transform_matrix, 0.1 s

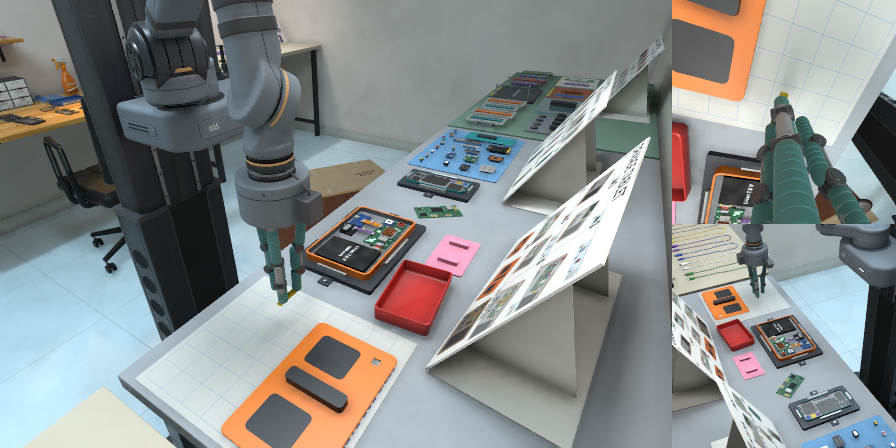R 454 -181 75, -1 0 -100, -50 -87 0, 24. Base. Camera 800 -539 488, -48 71 -52, 83 55 -2
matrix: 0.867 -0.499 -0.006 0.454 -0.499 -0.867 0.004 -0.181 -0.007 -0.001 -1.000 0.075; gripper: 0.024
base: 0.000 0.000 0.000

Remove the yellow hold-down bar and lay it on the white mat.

matrix: 0.866 -0.500 -0.003 0.455 -0.500 -0.866 -0.004 -0.243 0.000 0.005 -1.000 0.067; gripper: 0.000
